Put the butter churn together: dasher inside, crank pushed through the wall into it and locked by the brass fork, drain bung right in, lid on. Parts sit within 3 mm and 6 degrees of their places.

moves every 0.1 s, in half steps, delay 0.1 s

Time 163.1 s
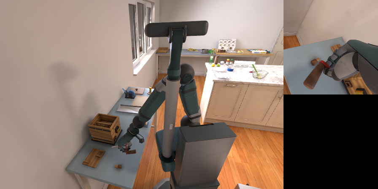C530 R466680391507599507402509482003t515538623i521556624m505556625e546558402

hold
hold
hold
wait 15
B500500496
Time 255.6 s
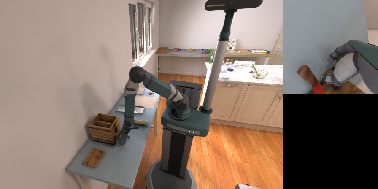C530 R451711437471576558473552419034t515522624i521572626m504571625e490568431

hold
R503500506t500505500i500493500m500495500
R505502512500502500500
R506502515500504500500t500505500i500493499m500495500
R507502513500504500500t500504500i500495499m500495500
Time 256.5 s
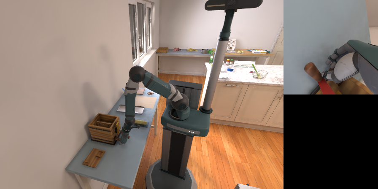C530 R453711441473576559470552420017t515531624i521562626m504562625e489568434

R496500502
R492498503
R492498503
R492498503500502500500
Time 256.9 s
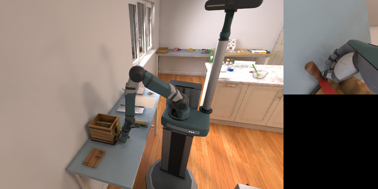C530 R452711442473576559470552420015t515531624i521561626m504562625e489568434

R488498503
R486498503
R484498504
R484498504
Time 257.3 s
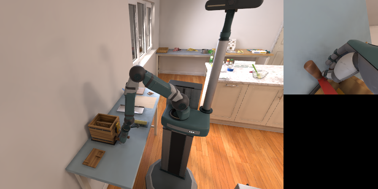C530 R451711442474576560470552420014t515532624i521561626m505560624e489568434

R484500504m499503502
hold
Rm498504503
R486498503
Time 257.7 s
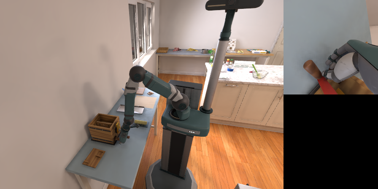C530 R451711442475576560470552420014t515532624i521561626m505559624e489569434

Rm498505503
R482496504m498505502
Rm498506502
R482494504m497506502
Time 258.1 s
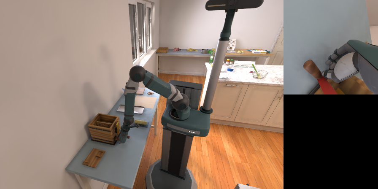C530 R451711442475576560470553420014t515532624i521561626m505560625e489568434

R483494508500502502500m497506502
R483498510m497506502
R481502510
R481504508500502504500m498505502
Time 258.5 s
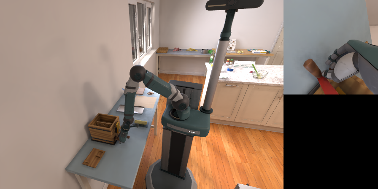C530 R451710443475576560470553420015t515532624i521561626m504562625e490568435

R481506506
R482506502
R480502498500500504500
R479496496
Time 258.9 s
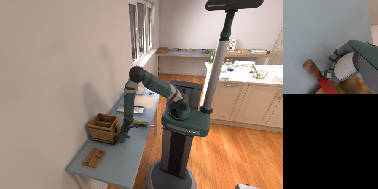C530 R450712442475576560470553420015t515532624i521561626m504562625e489569435

R479492496500498504500
R480488500
R480486502
R481488508500502504500m498505503
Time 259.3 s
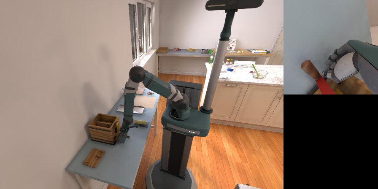C530 R450710442475576560471553420015t515532624i521561626m504562625e489568434

R483494512500504504500
R483498514
R483504512500504504500
R483508510
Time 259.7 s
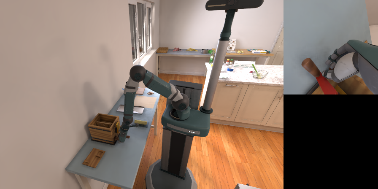C530 R450710443476576560470553421016t515532624i521561626m504563626e490568435

R481510506m498504501
R480508502500500504500m498503501
R480504498500498504500
R480498498
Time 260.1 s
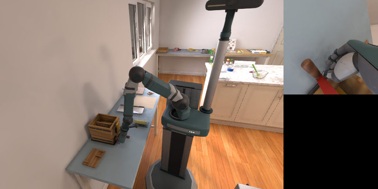C530 R449712443475576560470553420014t515532624i521561626m504560625e488570435

R480492500
R480490504
R481492508m498507502
hold
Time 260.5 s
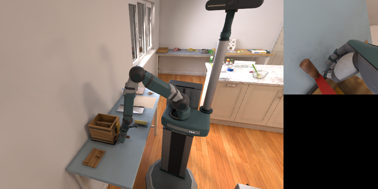C530 R449711443475576560470553420015t515532624i521561626m504561625e489569435

Rm498507502
hold
hold
R480496502m498506503
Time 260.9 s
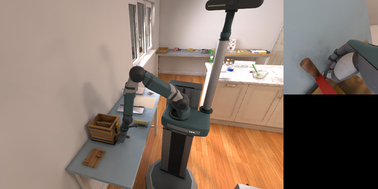C530 R449711443475576560470553420015t515532624i521561626m504562625e489569435

R478494500
R478492500
R480490504
R483494510500502504500
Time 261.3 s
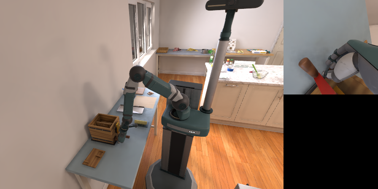C530 R449710443475576560470553420015t515532624i521561626m504562625e489568435

R483500512
R483506510m497505502
R481510506
R480508504
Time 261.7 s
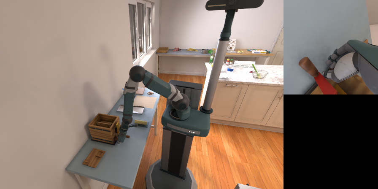C530 R448711443475576560470553421016t515532624i521561626m504563626e489569435

R480506500
R478502498500500502500m498506503
R478496498
R480492502
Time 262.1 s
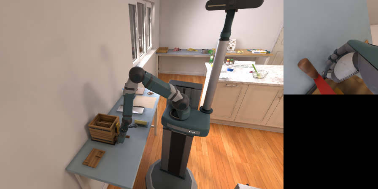C530 R448712442475576560471553420014t515532624i521561626m504559624e488570435

R481492508m498509504
Rm498509503
Rm498509503
hold
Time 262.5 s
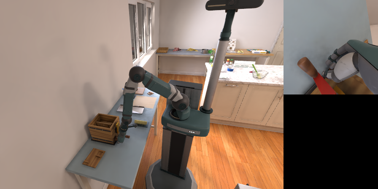C530 R448711443476576560470553420015t515532624i521561626m504561625e489569435

hold
R505492493500498504500
R512480485500496504500m498508503
R523466471500492502500
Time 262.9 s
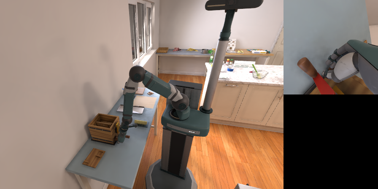C530 R449710442474576560471553420018t515532624i521561626m503567627e489569435

R526450465500492502500m501496498
R518428476496500502500m502493497
R501410494494512503500
R487398513492522503500
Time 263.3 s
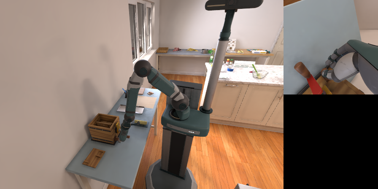C530 R452695437472577558470550419016t515532624i521561626m504563626e501556432

R478392524490528503500
R475390531490532503500
R473394533490532503500
R472402539490534503500
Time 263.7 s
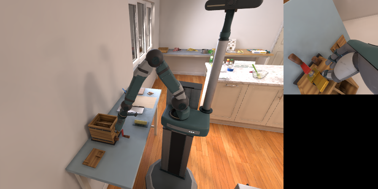C530 R448676441481580557454545423015t515532624i521561626m504562625e514547434

R472414541488536503500
R472434543488536505500
R473456545488536505500
R475476547488536505500
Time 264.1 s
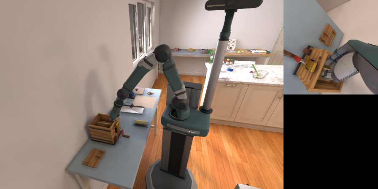C530 R443659449493584554435537434015t515532624i521561626m504562625e525541437

R475490549489538507500
R479498548489536507500
R481500548489536507500
R479500550489536507500
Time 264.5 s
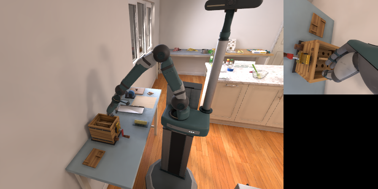C530 R438657459504589545416527453015t515532624i521561626m504562625e523542441

R481502550487536507500
R481500550487536507500
R481500550487536509500
R481502552487536509500
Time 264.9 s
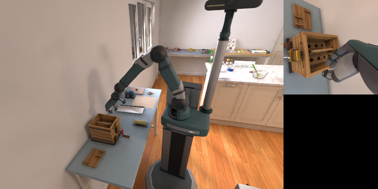C530 R434658469509593535405519475015t515532624i521561626m504562625e520544445

R483504552487534509500
R484506554487534509500
R486510554487534509500
R488522556487534509500
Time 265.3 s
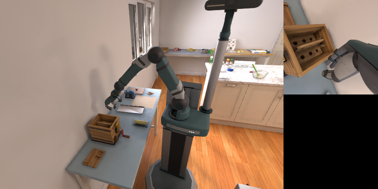C530 R431659478511596525401512496015t515532624i521561626m504562625e518546448

R492534557487536511500
R492546557487536511500
R494552557487534511500
R494556559487534511500
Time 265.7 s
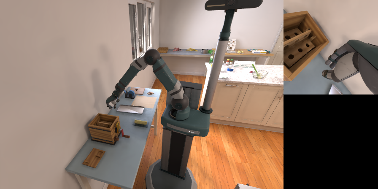C530 R429667489509599512402506521015t515532624i521561626m504562625e512550454

R494556559487534511500
R496558559487534511500
R498556557489532513500
R500536536493520509500
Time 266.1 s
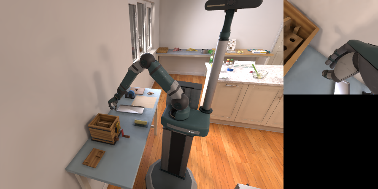C530 R427679500503600502410502544015t515532624i521561626m504562625e505558462

R499512514
hold
hold
R502500502500500500500
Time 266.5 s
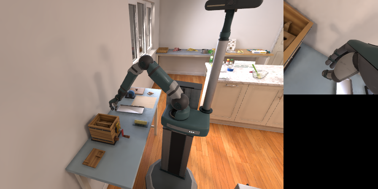C530 R427682503500600500413500549015t515532624i521561626m504562625e503561465

hold
B499500500
B494500500
B488500500
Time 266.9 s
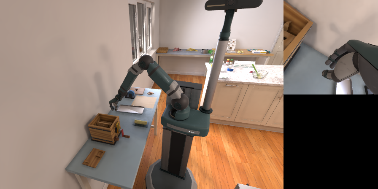C530 R427682504500600500413500549015t515532624i521561626m504562625e504561466

B481500501
B474500501
B468500502
B462500502
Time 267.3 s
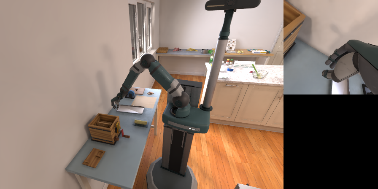C530 R432682513500600500413500549015t515532624i521561626m504562625e508561475

B457500502
B451500502
B446500502
B441500502
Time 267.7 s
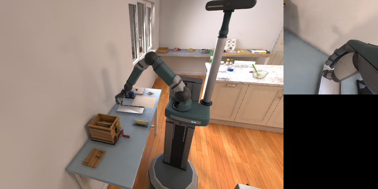C530 R438682528500600500413500549015t515532624i521561626m504562625e514561487

B437500503
B434500503
B431500503
B429500502
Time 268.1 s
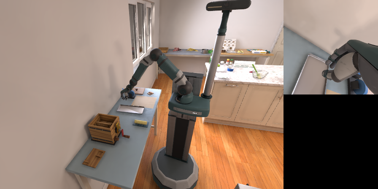C530 R450682554500600500412500548015t515532624i521561626m504562625e527561517

B426500503
B425500503
B423500503
B423500503
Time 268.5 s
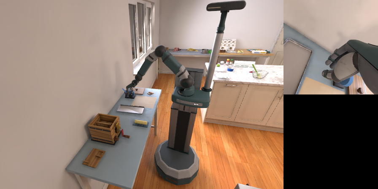C530 R462682582500600500412500547015t515532624i521561626m504562625e539561545

B423500503
B425500503
B426500502
B428500502
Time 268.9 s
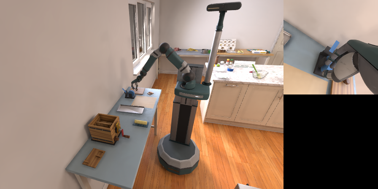C530 R473682607500600500412500547015t515532624i521561626m504562625e549561567

B431500502
B434499503
B438499503
B441500501
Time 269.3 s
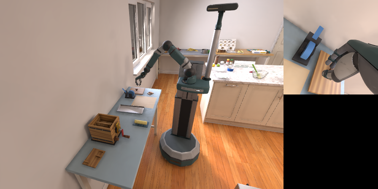C530 R484682631500600500411500546015t515532624i521561626m504562625e560561593

B446500499
B451500501
B457500502
B462500501
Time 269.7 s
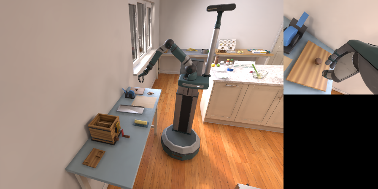C530 R492682652500600499411500546015t515532624i521561626m504562625e569561614

B468500501
B474500501
B481500501
B488500500
